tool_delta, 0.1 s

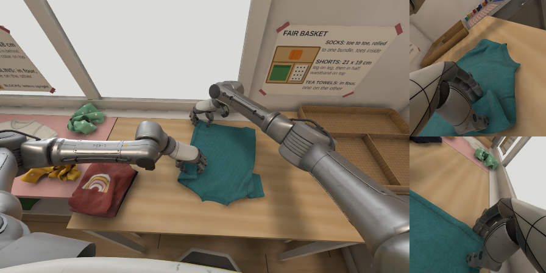R -14 638 579, -4 100 1, -97 -4 24, 40, tips 14 22 134, 25 78 135, 7 78 135, -11 79 131. L -49 635 334, 8 100 0, -100 8 0, 37, tips 14 -24 134, 24 -78 135, 7 -77 135, -11 -78 131. Base. Head 9 52. Camera 1495, 0 79 62, 100 0 0

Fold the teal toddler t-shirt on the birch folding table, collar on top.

R500498504499500500492t501505500i500496500m500495500r500495500 L500502501501500500492t501495500i500503500m500505500r500505500 B500500500
